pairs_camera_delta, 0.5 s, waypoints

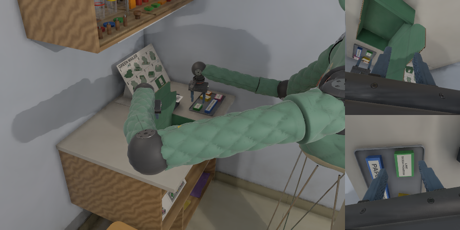R 155 -89 1912, 1 83 56, -96 -15 25, 58. L -96 5 1463, 9 44 89, -99 -3 11, 40. Base. Camera 1048, 1 -84 -55

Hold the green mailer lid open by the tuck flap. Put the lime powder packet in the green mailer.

R: position x=+4 y=-2 z=+15 rotation rx=-1.0 ry=+7.6 rz=+6.1 | L: position x=-23 y=-50 z=+19 rotation rx=+4.5 ry=+16.7 rz=+12.1 grip=+1 | base forward=-1 left=+0 turn_left=+0.0
